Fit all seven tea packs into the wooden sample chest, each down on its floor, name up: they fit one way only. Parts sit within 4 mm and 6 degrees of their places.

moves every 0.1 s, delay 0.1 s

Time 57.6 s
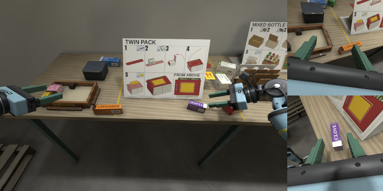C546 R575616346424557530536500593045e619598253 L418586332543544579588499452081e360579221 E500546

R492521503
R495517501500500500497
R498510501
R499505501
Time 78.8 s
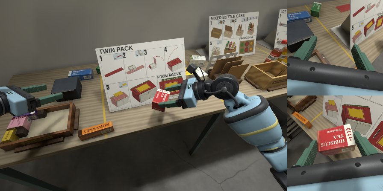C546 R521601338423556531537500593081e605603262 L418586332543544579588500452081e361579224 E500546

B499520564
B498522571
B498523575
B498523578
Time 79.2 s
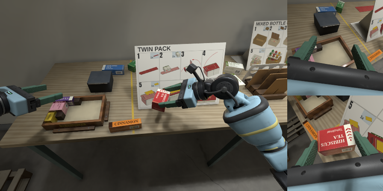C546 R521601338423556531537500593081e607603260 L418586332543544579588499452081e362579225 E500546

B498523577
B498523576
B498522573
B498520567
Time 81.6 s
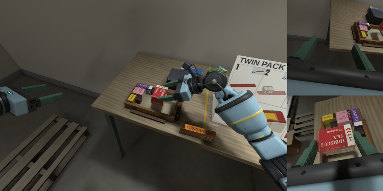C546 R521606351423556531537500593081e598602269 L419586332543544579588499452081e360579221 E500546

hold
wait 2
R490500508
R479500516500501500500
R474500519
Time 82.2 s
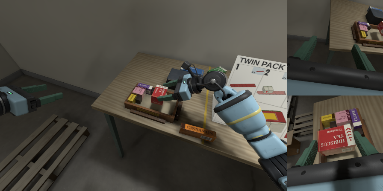C546 R520606352423556531537500593081e596602271 L419586332543544579588500452081e360579222 E500546

R476503517
R485508511
R494515505
R499518501
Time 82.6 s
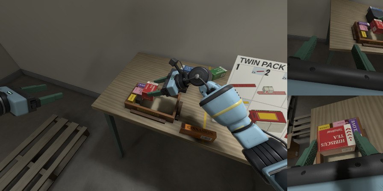C546 R511608359423556531538500593081e588600276 L419587332543544579588499452081e360579221 E500546

R500519500
R500519502
R498517504
R498514505
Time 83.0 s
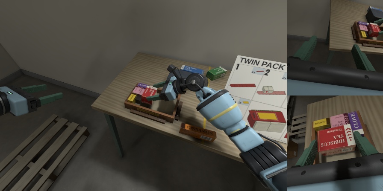C546 R510616360423556532538500593081e587602275 L419586332543544579588499452081e360579222 E500546

R498513505
R499509503
R499504501500500500508
hold
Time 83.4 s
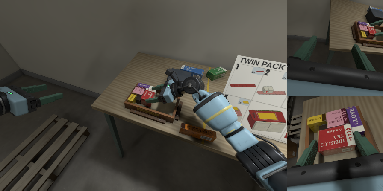C546 R509622362423556531538500593081e584603275 L419586332543544579588499452081e360579222 E500546

hold
hold
R501498500
R503489499
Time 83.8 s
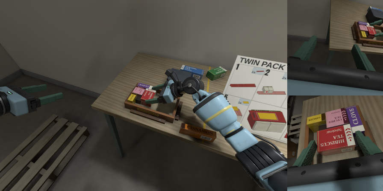C546 R509622362423556531538500593089e584603275 L419586332543544579588499452081e360579221 E500546

R507479496500500500496
R515476489e515499495
R524480480500499500491
R532487473499499499500
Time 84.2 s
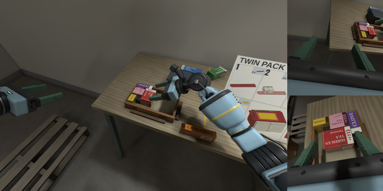C546 R514614358423556532538500593080e588602274 L419586332543544579588499452081e360579221 E500546

R538493468499499499496
R540497466499498499500
R540499465500498499497
R539500466500498499500
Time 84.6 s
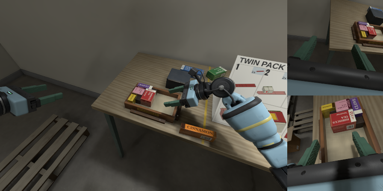C546 R530611345424557530536500593072e603603264 L419586332543544579588499452081e360579221 E500546

R539501466499498499500
R539502466499498499500
R539503466499498499496e530492462
R540504466499498499500e528490461
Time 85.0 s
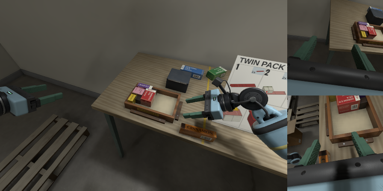C546 R547611330424559528534500594068e619601249 L419586332543544579588499452081e360579221 E500546

R539505466499498499500
R536506469500498499500
R533506472500498499500
R526506478
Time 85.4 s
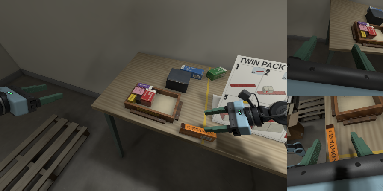C546 R563613316424560526532499595068e630595232 L419586332543544579588499452081e360579221 E500546

R518505485
R509503492
R503501498
hold
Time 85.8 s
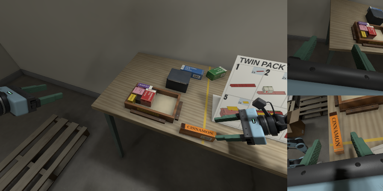C546 R570615310424560525531500595068e635591223 L419586332543544579588499452081e360579222 E500546

hold
R492506503500500499486
R485512505500500499476
R484516505499501500500
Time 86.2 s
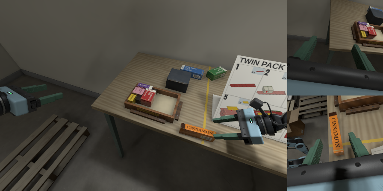C546 R568616311425561525531500595053e634592224 L419586332543544579588500452081e360579222 E500546

R487517505499501500496
R491517503
R495514501501500500496
R498509500
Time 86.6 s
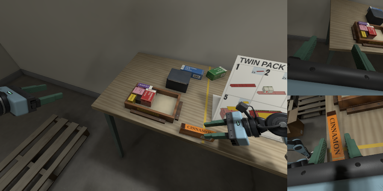C546 R563623313425561525532500595038e631596226 L419586332543544579588499452081e360579221 E500546

R499504500500500500500
hold
hold
R501500500500500500485
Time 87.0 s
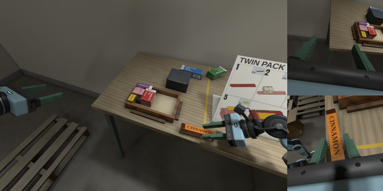C546 R562625313425561525532500595038e630598226 L419586332543544579588499452081e360579221 E500546

hold
hold
hold
R500498500
R499487500
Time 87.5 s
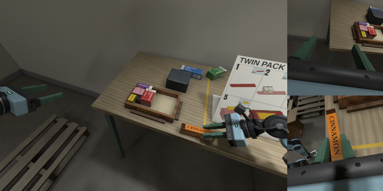C546 R563625312425561525532500595026e630597226 L419586332543544579588499452081e360579221 E500546

R497474502
R491466506
R484464511
R475465517500501500500
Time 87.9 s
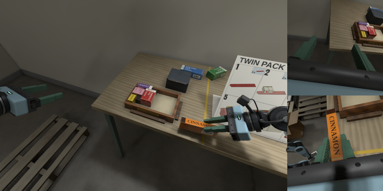C546 R560614314425561525532500595026e631595229 L419586332543544579588500452081e360579222 E500546

R469468522
R464473525500501501500
R462479526500501501500
R460486527500502500500e468509541
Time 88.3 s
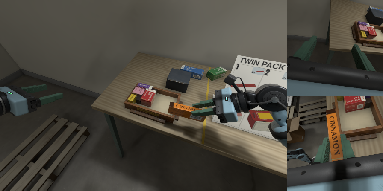C546 R546601324425561526533500594026e625596245 L419586332543544579588500452081e360579222 E500546

R460493528
R459502529500502500500
R460509528
R464513525501502501500
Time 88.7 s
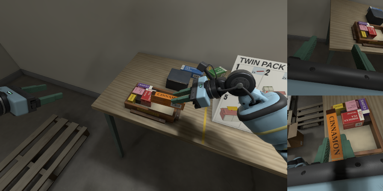C546 R529599336426561528536501593026e611599262 L419586332543544579588499452081e360579221 E500546

R469515522
R476515517
R483512512
R492506506
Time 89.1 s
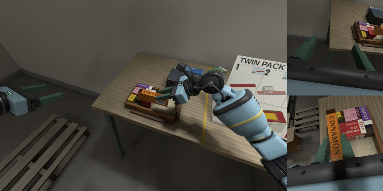C546 R516606345426561529537500593026e599601270 L419586332543544579588499452081e360579221 E500546

R498502501500501500500
hold
hold
R497499497506500498500
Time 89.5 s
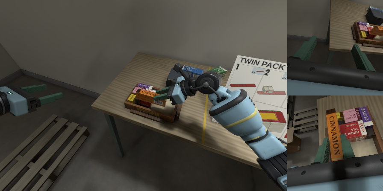C546 R515607346426561530537500593026e597601271 L419586332543544579588500452081e360579222 E500546

R493499493511500496500
R491500490514501495500
R491501490514501495500
R493505493511500496500
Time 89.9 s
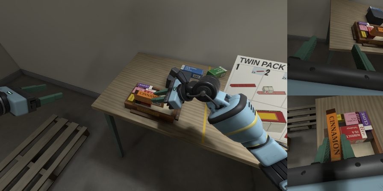C546 R512607343430560540538483591026e598603268 L419586332543544579588499452081e360579222 E500546

R496510496506500497500
R498512498503500499500
R499510499501500500500
R500509500
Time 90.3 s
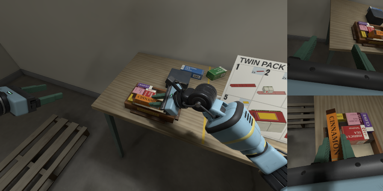C546 R510611341432558545537474589026e598606265 L419586332543544579588499452081e360579221 E500546

R501507501
R502505503
R503502506
R502501505
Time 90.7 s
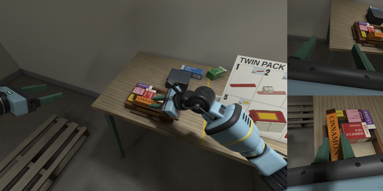C546 R511613342433559545537474589026e598606265 L419586332543544579588499452081e360579221 E500546

R500502502
R500504500
R500505500
R500503499
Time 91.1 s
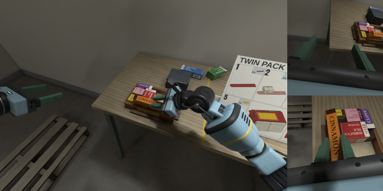C546 R511614343432559545537474589026e598607264 L419586332543544579588499452081e360579221 E500546

R499502498
R499501498
R500501499499500500500
R501502501493500503500
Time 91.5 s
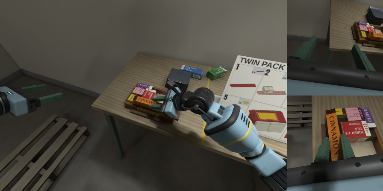C546 R511615342433559545537474589026e598607264 L419586332543544579588499452081e360579221 E500546

R502503504487500505500
R502504505484500506500
R501503505485500506500
R501502504491500504500
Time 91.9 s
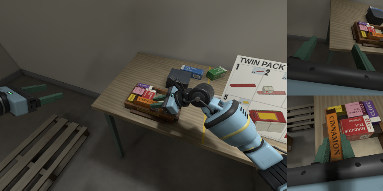C546 R512617344428561532538496592026e596605267 L419586332543544579588499452081e360579221 E500546

R501500502497500502500
hold
R500500500
R500501500
R498505501
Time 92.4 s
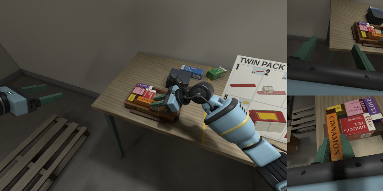C546 R512617345426560531538499592026e596605268 L419586332543544579588499452081e360579222 E500546

R497509501
R496511502
R496511502500500500500
R498508501
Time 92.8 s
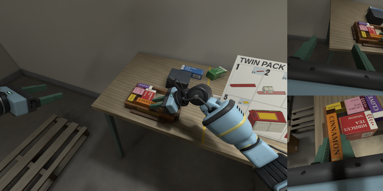C546 R511620345427561531538499592026e595606267 L419586332543544579588499452081e360579221 E500546

R500504500500500500508
hold
hold
hold
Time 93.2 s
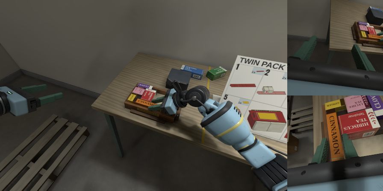C546 R510622346427561531538500592034e594607267 L419586332543544579588499452081e360579222 E500546

R500498500 L500500500500501500500
R502488499 L497502499499505501500
R506477498500501500507 L493504498498510501500
R515471496500503501500 L489505497497514502500
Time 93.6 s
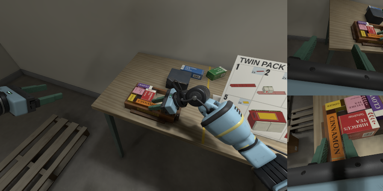C546 R511620345427561531538499592034e595606267 L418587332545545577586500449081e360577221 E500546

R524469495501506502518e519496492 L487506497497517502500
R535469494501509503500e525497485 L486506496498518502500
R542471493502511504509 L487507496498519502497
R546472493502513505500 L487507496498519503497
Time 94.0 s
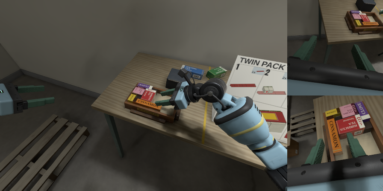C546 R521607343428558538546500589052e603604264 L412589331560549563572499431081e359574222 E500546

R547474493503513505507 L486508495499518503500
R548475493503513504500 L485509495499518503500
R548475492503513504506 L486509495498518503497
R548476492503513504500 L487508496498517503500
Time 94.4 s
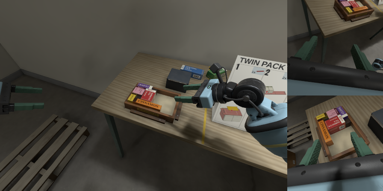C546 R541596340433552554562500578068e617601253 L406593329573553543551500414078e361578229 E500546

R549477492504514504504 L487509496499515503500
R550478492504514504500 L490507497500512503500
R549479492504514503500e519489466 L493505498500508502500
R547481493504513503500e515492468 L496503499499504501500
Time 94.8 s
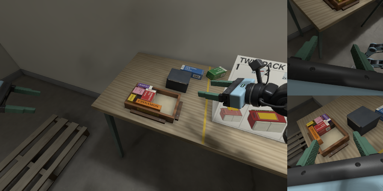C546 R562585336443544569577500564078e629595238 L401596327579557525530500405078e363579237 E500546

R543484493504512503500e511494470
R535488494503509502500e506497477
R526491496503507501500e502499484
R513497499 L500500500500500500500
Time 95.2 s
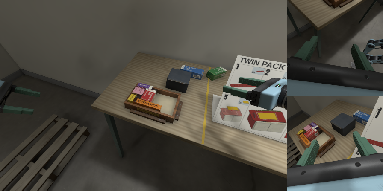C546 R580578333454538580587500550078e634593226 L400597327579557521527499404078e364579239 E500546

R504499500
hold
hold
B500500499
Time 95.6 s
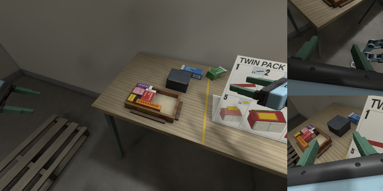C546 R584577333457537582588500547078e634593224 L400597327579557521526499404078e364579239 E500546

B504498494
B512495483
B521490470
B529486458
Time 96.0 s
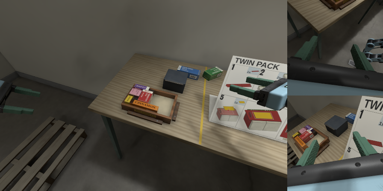C546 R584577333457537582588499547078e634593225 L400597327579557522527500404078e363580237 E500546

B535483449
B541480439
R500501501 B546477432
B549475427
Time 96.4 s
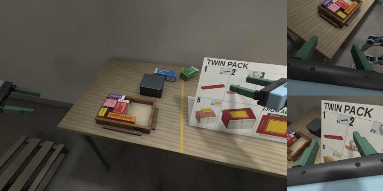C546 R584577333457537582588499547078e633593225 L400597327579557521526500404078e362580233 E500546

B551473424
B552473422
R501500499 B552473423
B550474426
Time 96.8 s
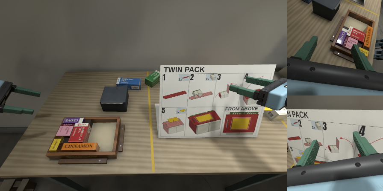C546 R584577333457537582588500547078e632593225 L400597327579557521526499404078e362579232 E500546

L500500500 B546476430
B542479437
B536482446
B530486455
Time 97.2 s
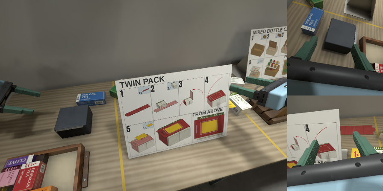C546 R584577333456537582588500547078e632593224 L400597327579557521526499404078e362579234 E500546

B523489466
B515493478
hold
hold
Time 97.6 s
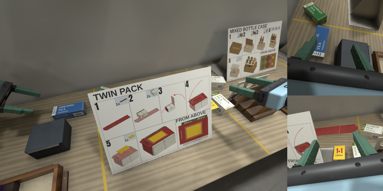C546 R584577332456537582588500547078e633592223 L400597327579558521526499404078e363579237 E500546

hold
hold
hold
hold
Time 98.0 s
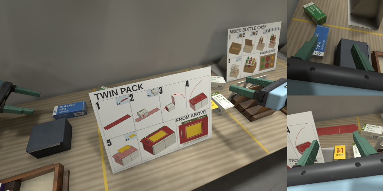C546 R584577333457537582588500547078e634593224 L400597327579557521527499404078e364579239 E500546

hold
hold
L501513508
L501526518
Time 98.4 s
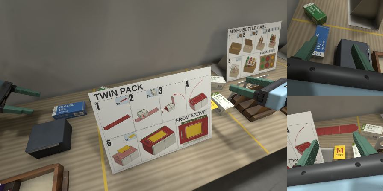C546 R584577333457537582588500547078e634593224 L400597327579557522527500404078e364580239 E500546

L502534523500501500500
L502534523
L502529519
L501521514
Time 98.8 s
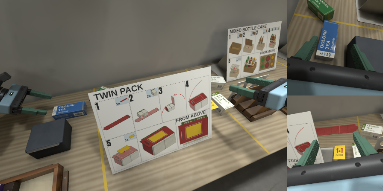C546 R584577333457537582588500547078e634593224 L401611336579557520525499403078e370585248 E500546

L500510507
L500503502500500500500
hold
hold
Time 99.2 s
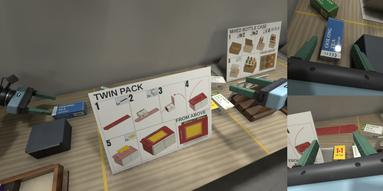C546 R584577333457537582588500547078e634593224 L401615339579557520525499403078e373587252 E500546

L513505504
L525510508501500501495
L530515509
L526516508500500500497
